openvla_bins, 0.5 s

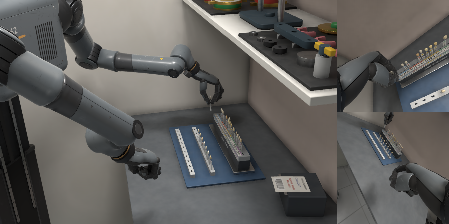R -70 194 1078, 4 90 44, 78 -30 54, 0, tips 36 77 95, 30 110 121, 6 41 65, -13 37 59. L 166 -46 1563, 8 89 44, -98 16 -14, 8, tips 23 -40 123, 24 -54 123, 6 -76 125, -15 -76 121. Base. Camera 804, -4 -90 -44

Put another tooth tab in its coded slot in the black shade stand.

128 128 128 128 128 128 0 128 128 128 128 128 128 128 128 128 128 128 128 159 138 141 128 128 128 0 128 128 128 128 128 128 128 128 128 128 128 128 128 128 128
